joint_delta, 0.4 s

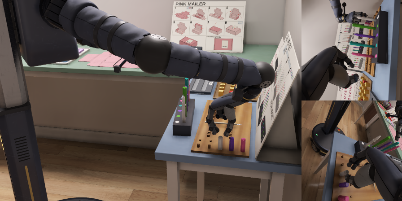R joints 55 68 -70 61 116 -95 -127, 421 -495 72, 0 1 -100, -43 90 1, 19, tips 15 30 124, 24 64 125, 7 64 125, -10 40 66, -21 39 60. L joints 43 29 -78 113 3 -29 4, 473 -92 130, 70 -31 -64, 7 93 -37, 9, tips 15 -30 124, 16 -64 125, 6 -44 74, -10 -41 66, -22 -39 59. Torso joints 734. Base. Camera -205 -1308 615, 40 83 -39, 89 -45 -5

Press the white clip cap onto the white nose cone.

R485489498489491520490501t500500500m500500500r500500500l500500500 Lt500500500i500501500m500500500r500500500l500500499 B500500500
